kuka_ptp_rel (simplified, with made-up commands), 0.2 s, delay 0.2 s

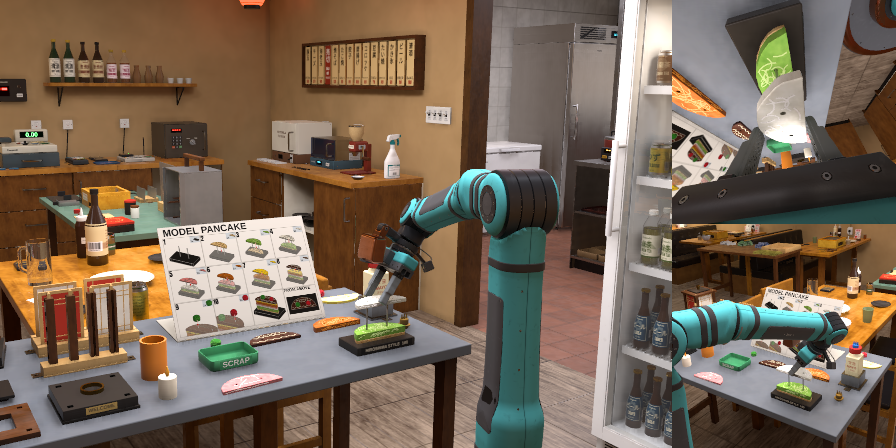R joints 14 -5 113 33 86 -115, 568 0 126, -5 57 -82, -100 -9 0, 55. Base. Camera -963 861 645, 88 -43 -19, -44 -90 1

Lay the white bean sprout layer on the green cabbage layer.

PTP_REL {A1 0.04, A2 0.19, A3 0.76, A4 0.04, A5 -0.77, A6 -0.55}
GRIP(44.9)
